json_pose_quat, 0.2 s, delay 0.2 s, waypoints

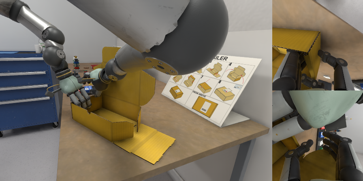R 514 100 112, 11 88 -46, 6 46 89, 26, tips 0 -22 144, 23 22 147, 0 22 147, -23 22 147. L 444 68 33, 26 -25 -93, 6 97 -24, 2, tips 0 8 139, 23 -13 145, 0 -12 145, -23 -12 145. Base. Camera 148 -485 310, 73 62 -31, 65 -76 3
{"right": {"position": [0.514, 0.100, 0.112], "rotation": [0.033, 0.053, 0.854, 0.517], "gripper": 0.026, "thumb": [0.000, -0.022, 0.144], "index": [0.023, 0.022, 0.147], "middle": [0.000, 0.022, 0.147], "ring": [-0.023, 0.022, 0.147]}, "left": {"position": [0.444, 0.068, 0.033], "rotation": [0.135, 0.011, 0.983, -0.126], "gripper": 0.002, "thumb": [0.000, 0.008, 0.139], "index": [0.023, -0.013, 0.145], "middle": [0.000, -0.012, 0.145], "ring": [-0.023, -0.012, 0.145]}, "base": [0.000, 0.000, 0.000]}

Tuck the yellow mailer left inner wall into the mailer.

{"right": {"position": [0.513, 0.099, 0.101], "rotation": [0.031, 0.053, 0.856, 0.513], "gripper": 0.028, "thumb": [0.000, -0.024, 0.145], "ring": [-0.023, 0.022, 0.146]}, "left": {"position": [0.442, 0.068, 0.026], "rotation": [0.132, 0.012, 0.984, -0.120], "gripper": 0.000, "thumb": [0.000, -0.008, 0.131], "index": [0.023, -0.001, 0.141], "middle": [0.000, 0.000, 0.140], "ring": [-0.023, 0.000, 0.140]}, "base": [0.000, -0.001, 0.000]}
